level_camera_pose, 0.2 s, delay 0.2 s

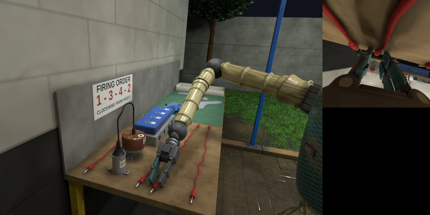R 10 487 630, -36 51 -78, 91 0 -42, 28. Camera 520, 2 31 95, 100 -5 0
R502622408464551422591500458028

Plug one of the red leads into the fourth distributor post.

R502622408464551422591500458000
